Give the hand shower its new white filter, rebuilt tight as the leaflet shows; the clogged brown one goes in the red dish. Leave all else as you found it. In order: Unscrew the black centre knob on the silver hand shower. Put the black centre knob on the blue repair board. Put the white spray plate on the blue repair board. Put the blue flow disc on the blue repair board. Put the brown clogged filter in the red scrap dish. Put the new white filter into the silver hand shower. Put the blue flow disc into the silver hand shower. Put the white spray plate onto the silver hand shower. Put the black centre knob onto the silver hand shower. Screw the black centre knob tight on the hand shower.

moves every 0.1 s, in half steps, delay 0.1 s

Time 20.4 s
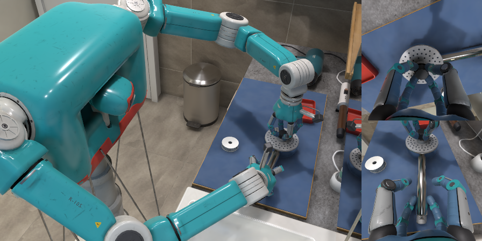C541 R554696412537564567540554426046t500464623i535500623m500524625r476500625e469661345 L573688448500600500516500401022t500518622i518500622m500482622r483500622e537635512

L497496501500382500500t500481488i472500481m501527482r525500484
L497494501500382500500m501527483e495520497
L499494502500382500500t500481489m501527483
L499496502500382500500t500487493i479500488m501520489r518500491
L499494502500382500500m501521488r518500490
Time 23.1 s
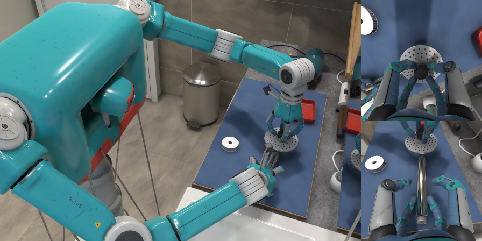C541 R554696412536564567540554426046t500464623i535500623m500524625r476500625e469661345 L573688449500600500529500596034t500523622i524500623m500476623r477500622e533646508

L500496500500618500500r498500501e505484507
L499496502500618500500t500501500i502500500m500498500
L497498501500618500500
L497496501498618499500
L498496499498618499500
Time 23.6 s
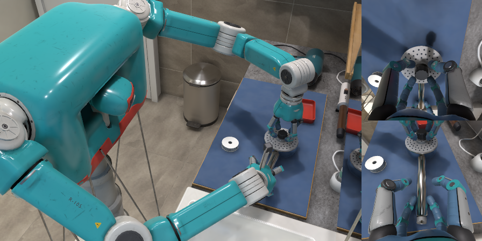C541 R554696412536564567540554426046t500464623i535500623m500524625r476500625e469661345 L573688449500600500598500518039t500526623i526500623m500474623r474500623e535641510

L499496502500618500500
L497498501500618500500
L498496499500616500500
L500496500500616500500
L499496502498618499500e501494503
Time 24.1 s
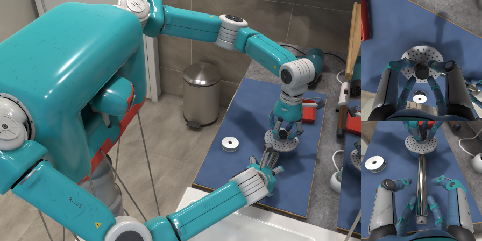C541 R554696412536564567540554426046t500464623i535500623m500524625r476500625e469661345 L573688448500600500562500421039t500526623i526500623m500474623r474500623e536636511

L497498501498618499500
L497498501501618498500
L497496501501618498500
L497496501500618500500
L500496500500618500500
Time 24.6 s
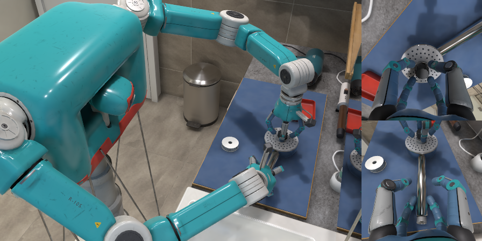C541 R554696412536564567540554426046t500464623i535500623m500524625r476500625e469661345 L573688449500600500458500409039t500526623i526500623m500474623r474500623e537633512

L500498500500618500500
L497496501500618500500
L497496501500618500500
L497496501500618500500
L499498502500618500500
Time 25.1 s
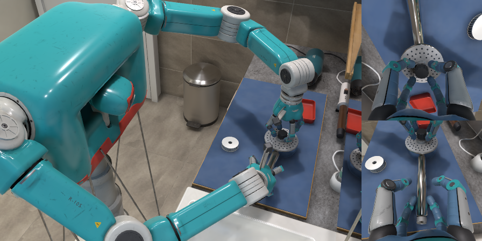C541 R554696412536564567540554426046t500464623i535500623m500524625r476500625e469661345 L573688448500600500400500495039t500526623i526500623m500474623r474500623e538630512

L500496500500618500500
L498496499500610500500
L497496501500568500500
L497498501500526500500
hold
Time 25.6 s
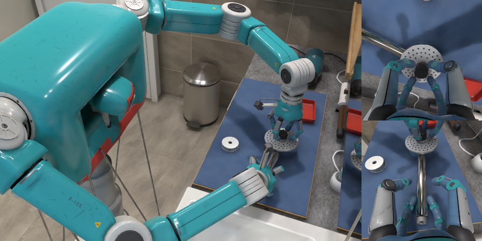C541 R554696412536564567540554426046t500464623i535500623m500524625r476500625e469661345 L573688449500600500431500572039t500526623i526500623m500474623r474500623e538627512

hold
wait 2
L497498501t500492500i492500500m500507500r508500500
Lt500488500i489500500m500511500r512500500
L497498501t500488500i489500500m500511500r512500500
Lt500497500i495500500m500507500r506500500
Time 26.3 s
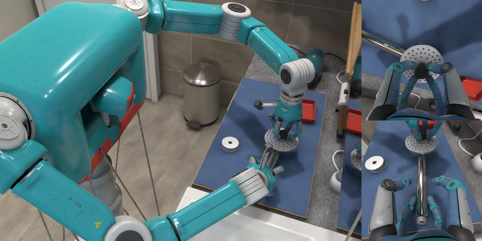C541 R554696412536564567540554426046t500464623i535500623m500524625r476500625e469661345 L573688448500600500431500573026t500519624i520500623m500480623r481500624e538628512

Lt500495497i493500497m500506497r507500496
Lt500487493i481500490m500518490r519500489
Lt500479487i471500481m500528481r529500480
L498498499498492499500t500478486i469500479m500530480r530500479e499508502
L498496499498450499500t500479487r529500480e497514501
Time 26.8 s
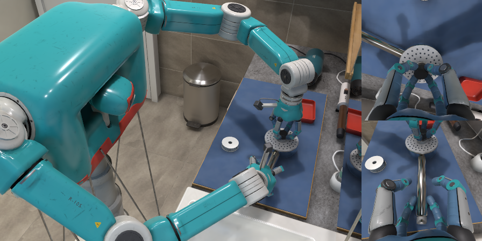C541 R554696412536564567540554426046t500464623i535500623m500524625r476500625e469661345 L573688449500600500431500572022t500516623i519500623m500481623r484500623e538628512

L497496501500408500500t500480488m500530480r528500481
L498496499500388500500i469500479
L497496501500382500500
L497496501500382500500
L499496502500382500500
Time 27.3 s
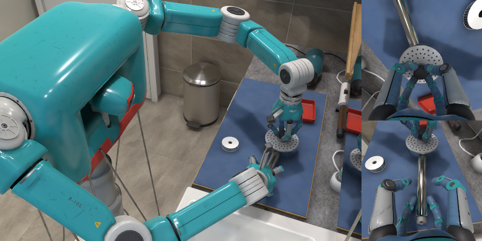C541 R554696412536564567540554426046t500464623i535500623m500524625r476500625e469661345 L573688448500600500400500492021t500516622i519500623m500481623r484500622e538630512

L499496502500382500500
L499496502500382500500
L499496502500382500500
L499496502500380500500
L499496502500380500500
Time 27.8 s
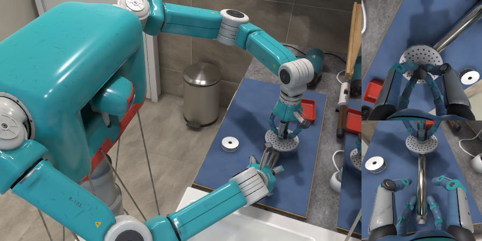C541 R554696412537564567540554426046t500464623i535500623m500524625r476500625e469661345 L573688448500600500461500408021t500516622i519500623m500481623r484500622e537633512

L499496502500382500500
L499496502500382500500e495522497
L499496502500382500500
L499496502500382500500i469499479m501530480r528499482
L498496504500382500500i469499479m501530480r528499482
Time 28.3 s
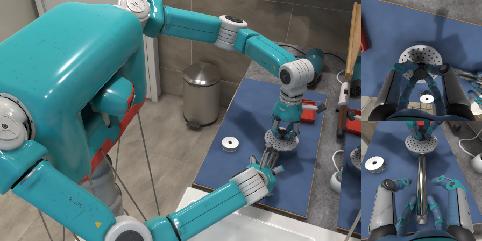C541 R554696412537564567540554426046t500464623i535500623m500524625r476500625e469661345 L573688448500600500564500423021t500516622i519500623m500481623r484500622e536637511

L498496504498382499500i469499479m501530480r528499482
L499496502500382500500i469499479m501530480r528499482
L499496502500382500500i469499479m501530480r528499482
L497498501500382500500i469499479m502530480r528499482
L497496501500382500500i469499479m502530480r528499482
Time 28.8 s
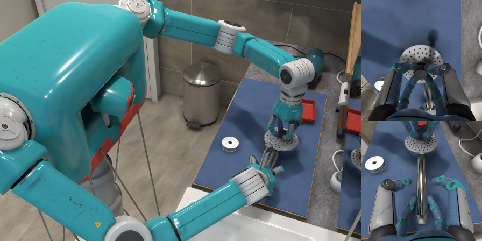C541 R554696412537564567540554426046t500464623i535500623m500524625r476500625e469661345 L573688448500600500598500522021t500516622i519500623m500481623r484500622e535640510

L497496501500382500500i469499479m502530480r528499482e492522494
L497498501498382499500t500481489i469499479m502530480r527499482
L497498501498382499500i469499479m502530480r527499482
L497496501500382500500i469499479m502530480r527499482
L498498499500390500500i469499479m502531479r527499482
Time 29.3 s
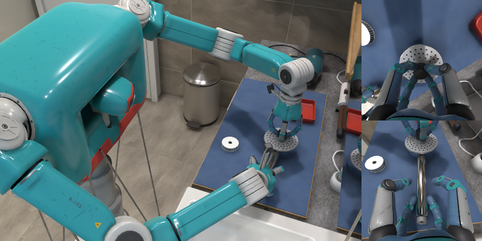C541 R554696412536565567540554426046t500464623i535500623m500524625r476500625e469661345 L573688449500600500525500597021t500516622i519500623m500481623r484500622e533646509

L498498499500430500500i469499479m502531479r527499482
L498496499500474500500i469499479m502531479r527499482
L497498501i469499479m502530480r527498482
Li469498478m502530479r527498482
Lt500485492i475499486m502524486r521499488
L497496501t500495498i491499497m501509497r508500497
